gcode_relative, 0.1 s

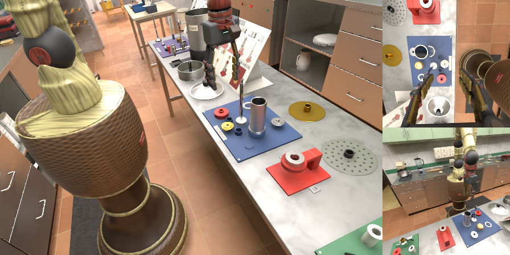R 535 41 232, 0 0 -100, -90 -43 0, 71. Base. Camera 518 -597 584, -14 75 -65, 99 6 -14

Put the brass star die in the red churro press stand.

G91 G1 X-0.8 Y0.0 Z-4.3 A-0.1 B0.0 C1.4 S60.6
